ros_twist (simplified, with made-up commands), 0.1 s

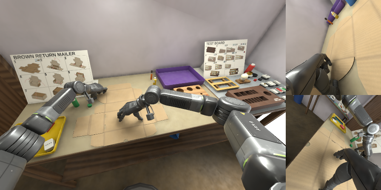R 472 -43 13, 9 3 -100, 18 98 4, 96, tips 15 -16 120, 21 106 124, 4 106 125, -13 107 122, -28 104 102. L 721 138 2, 32 8 -94, -56 82 -12, 31, tips 14 -15 108, 16 -79 108, 6 -44 75, -10 -40 66, -21 -39 59. Base. Camera 112 -21 541, 70 -18 -69, -23 -97 2

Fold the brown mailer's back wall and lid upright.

right_twist: {linear: {x: 0.000, y: 0.000, z: 0.000}, angular: {x: 0.00, y: 0.00, z: 0.00}}
right_gripper: {position: 0.096}
right_thumb: {thumb_x: 0.000, thumb_y: 0.000, thumb_z: 0.000}
right_index: {index_x: 0.000, index_y: 0.000, index_z: 0.000}
right_middle: {middle_x: 0.000, middle_y: 0.000, middle_z: 0.000}
right_ring: {ring_x: 0.000, ring_y: 0.000, ring_z: 0.000}
right_little: {little_x: 0.000, little_y: 0.000, little_z: 0.000}
left_twist: {linear: {x: 0.000, y: 0.022, z: 0.012}, angular: {x: 0.00, y: 0.00, z: 0.00}}
left_gripper: {position: 0.032}
left_thumb: {thumb_x: 0.013, thumb_y: 0.009, thumb_z: -0.006}
left_index: {index_x: 0.000, index_y: 0.000, index_z: 0.000}
left_middle: {middle_x: 0.000, middle_y: 0.000, middle_z: 0.000}
left_ring: {ring_x: 0.000, ring_y: 0.000, ring_z: 0.000}
left_little: {little_x: 0.000, little_y: 0.000, little_z: 0.000}
cmd_vel: {linear: {x: 0.000, y: 0.000}, angular: {z: 0.00}}
